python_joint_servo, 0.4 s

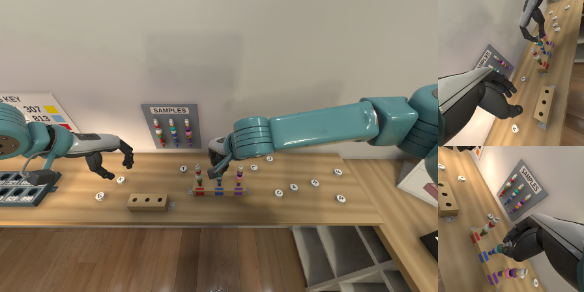R joints 97 23 -102 114 51 -66 75, 451 -2 141, 0 -1 -100, 89 46 -1, 6, tips 15 36 124, 24 56 125, 7 56 125. L joints 104 80 -101 131 78 -52 19, 410 264 188, 0 0 -100, -82 58 0, 30, tips 15 -24 125, 24 -69 125, 6 -69 125. Torso joints 349. Base. Head 0 45. Camera 135 0 547, 71 0 -71, 0 -100 0
right.servo_j([1.699, 0.410, -1.783, 1.998, 0.885, -1.151, 1.312])
right.gripper.move(0.006)
right.move_thumb(0.015, 0.036, 0.124)
right.move_index(0.024, 0.056, 0.125)
right.move_middle(0.007, 0.056, 0.125)
left.servo_j([1.823, 1.395, -1.762, 2.279, 1.365, -0.909, 0.338])
left.gripper.move(0.030)
left.move_thumb(0.015, -0.024, 0.125)
left.move_index(0.024, -0.069, 0.125)
left.move_middle(0.006, -0.069, 0.125)
torso.move(0.349)
base.move(0.000, 0.000, 0.000)
head.move(0.000, 0.785)

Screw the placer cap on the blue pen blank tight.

right.servo_j([1.625, 0.141, -1.703, 1.837, 0.923, -1.757, 2.036])
right.gripper.move(0.000)
right.move_thumb(0.016, 0.044, 0.121)
right.move_index(0.023, 0.051, 0.123)
right.move_middle(0.006, 0.052, 0.123)
left.servo_j([1.823, 1.395, -1.763, 2.280, 1.363, -0.908, 0.340])
left.move_thumb(0.016, -0.024, 0.125)
